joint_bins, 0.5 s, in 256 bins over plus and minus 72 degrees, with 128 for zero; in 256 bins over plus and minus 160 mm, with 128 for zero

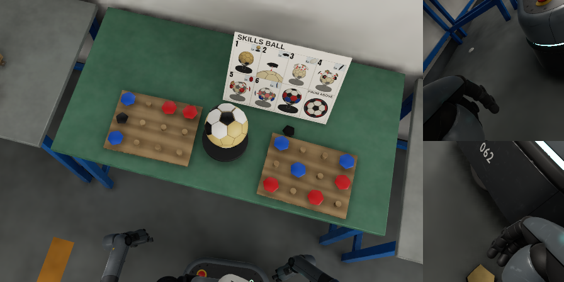R joints 9 66 -71 99 93 -42 -110, 205 -299 35, 2 -4 -100, -52 85 -5, 44, tips 17 16 124, 26 77 124, 6 77 124, -13 40 67. L joints -52 60 20 122 99 -56 -74, 260 422 253, 0 1 -100, -49 87 1, 40, tips 17 -7 124, 27 -84 125, 6 -44 75, -13 -40 66. Torso joints 129. Base. Camera 103 66 2334, 32 4 -95, 13 -99 0

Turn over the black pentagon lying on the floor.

128 126 128 126 128 128 127 117 128 128 128 128 128 128 128 128 128 128 128 128 128 128 128 128 128 128 128 108 128 128 128 128 128 128 128 128 128 128 128 128 128 128 128 128
